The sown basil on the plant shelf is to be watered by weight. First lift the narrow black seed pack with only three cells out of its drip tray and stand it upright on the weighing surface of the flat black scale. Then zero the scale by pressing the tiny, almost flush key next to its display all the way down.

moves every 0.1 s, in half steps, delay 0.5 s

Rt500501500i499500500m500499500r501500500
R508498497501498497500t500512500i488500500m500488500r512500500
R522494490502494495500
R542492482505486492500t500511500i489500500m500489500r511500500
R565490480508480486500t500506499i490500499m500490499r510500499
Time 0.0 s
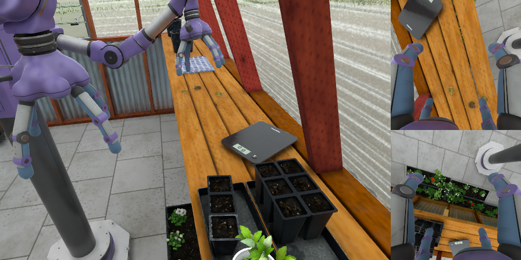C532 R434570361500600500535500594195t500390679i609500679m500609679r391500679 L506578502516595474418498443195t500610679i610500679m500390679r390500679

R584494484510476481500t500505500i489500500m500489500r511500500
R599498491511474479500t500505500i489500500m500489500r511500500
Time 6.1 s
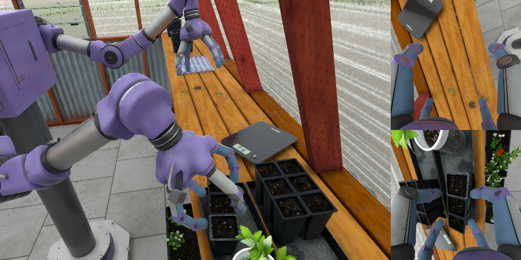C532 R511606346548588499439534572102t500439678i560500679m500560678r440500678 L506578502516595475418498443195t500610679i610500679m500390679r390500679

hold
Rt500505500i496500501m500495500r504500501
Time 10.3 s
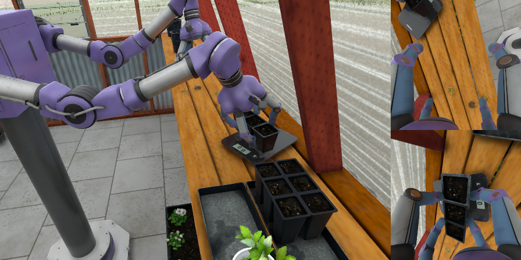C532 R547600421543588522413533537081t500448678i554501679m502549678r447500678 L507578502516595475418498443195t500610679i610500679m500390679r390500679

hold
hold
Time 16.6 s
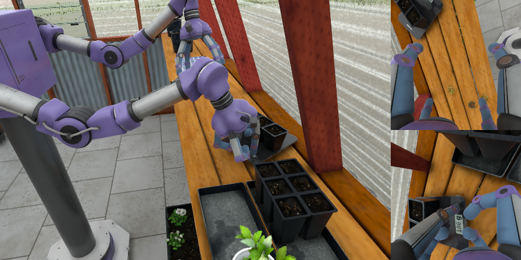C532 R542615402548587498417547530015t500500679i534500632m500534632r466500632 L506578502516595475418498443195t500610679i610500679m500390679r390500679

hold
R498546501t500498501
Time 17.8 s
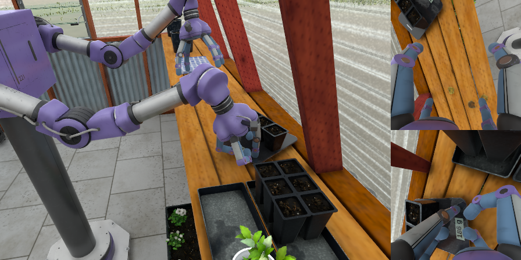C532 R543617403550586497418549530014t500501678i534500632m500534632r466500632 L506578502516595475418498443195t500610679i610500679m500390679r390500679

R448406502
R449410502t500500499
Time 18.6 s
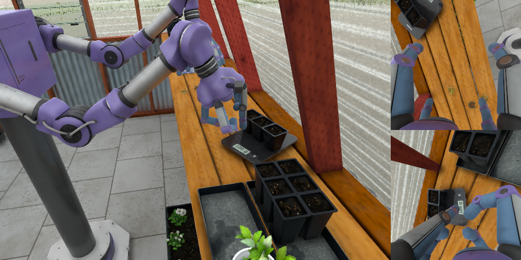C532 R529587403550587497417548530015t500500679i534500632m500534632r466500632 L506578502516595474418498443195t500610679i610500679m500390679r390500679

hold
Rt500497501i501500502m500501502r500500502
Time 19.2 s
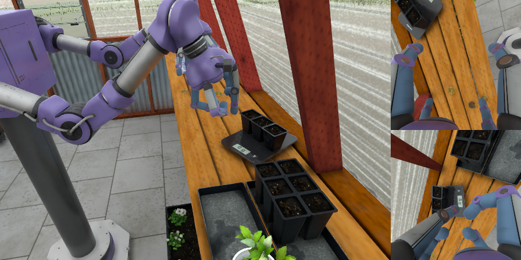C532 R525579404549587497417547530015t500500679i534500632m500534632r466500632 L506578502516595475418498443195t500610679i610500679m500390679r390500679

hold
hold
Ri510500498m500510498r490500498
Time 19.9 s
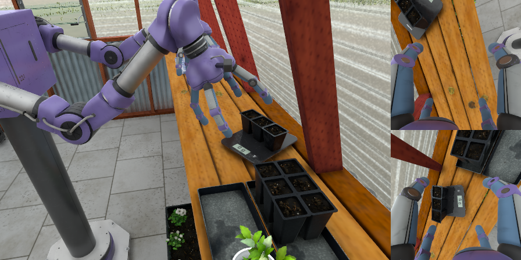C532 R525579404549587497417547530189t500394680i602500680m500602680r398500680 L506578502516595475418498443195t500610679i610500679m500390679r390500679

hold
hold
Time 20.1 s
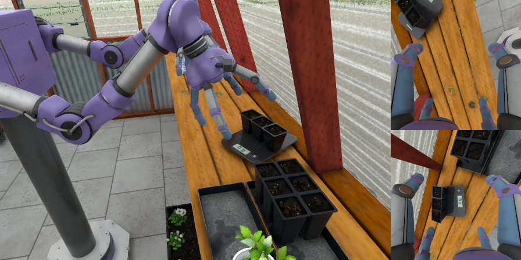C532 R525579404549587497417547530195t500391679i606500679m500606679r393500679 L506578502516595475418498443195t500610679i610500679m500390679r390500679

hold
hold
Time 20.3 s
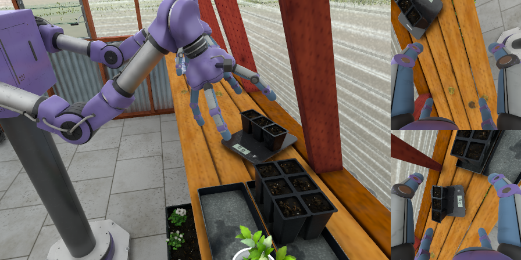C532 R525579404549587497417547530195t500390679i609500679m500609679r390500679 L506578502516595475418498443195t500610679i610500679m500390679r390500679

hold
hold
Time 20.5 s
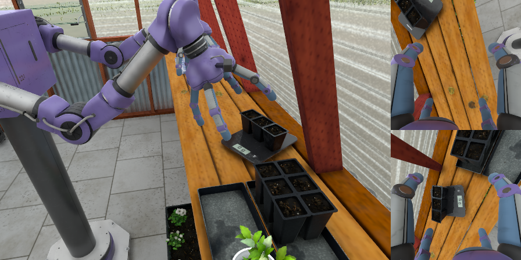C532 R525579404549587497417547530195t500390679i609500679m500609679r390500679 L506578502516595475418498443195t500610679i610500679m500390679r390500679

hold
hold
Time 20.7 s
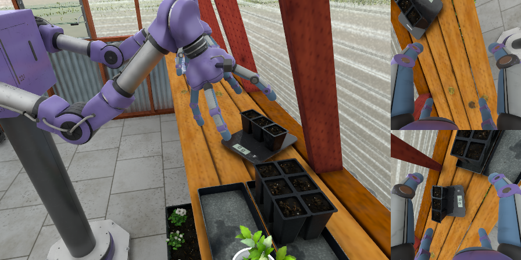C532 R525579404549587497417547530195t500390679i609500679m500609679r390500679 L506578502516595475418498443195t500610679i610500679m500390679r390500679

hold
hold
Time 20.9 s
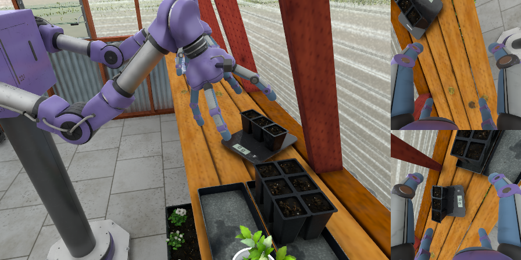C532 R525579404549587497417547530195t500390679i609500679m500609679r390500679 L506578502516595475418498443195t500610679i610500679m500390679r390500679

done
